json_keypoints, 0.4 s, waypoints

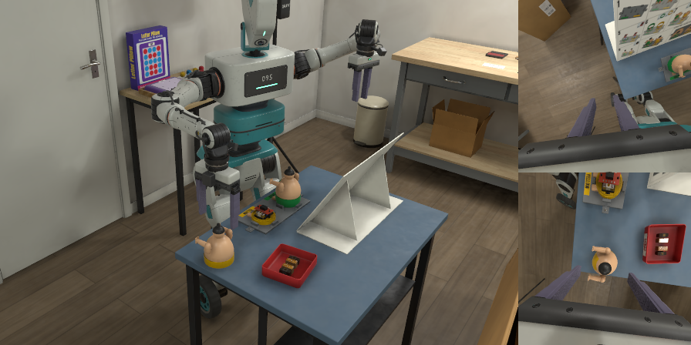R 549 -483 154, 0 0 -100, 96 27 0, 112. L 360 290 314, 0 0 -100, 6 -100 0, 42. Base. Camera 1621 -1161 979, -70 54 -47, 60 80 2
{"right": {"points": [548.7, -482.9, 274.3, 485.4, -500.2, 154.2, 612.3, -465.2, 154.5]}, "left": {"points": [359.9, 290.3, 434.2, 361.5, 259.1, 314.3, 358.1, 320.8, 314.1]}, "base": [0.0, 0.0, 0.000]}

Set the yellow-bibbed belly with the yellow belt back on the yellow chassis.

{"right": {"points": [549.6, -483.6, 225.8, 486.3, -501.1, 105.7, 613.3, -466.1, 106.0]}, "left": {"points": [360.0, 290.3, 434.1, 361.6, 259.1, 314.2, 358.1, 320.7, 314.0]}}
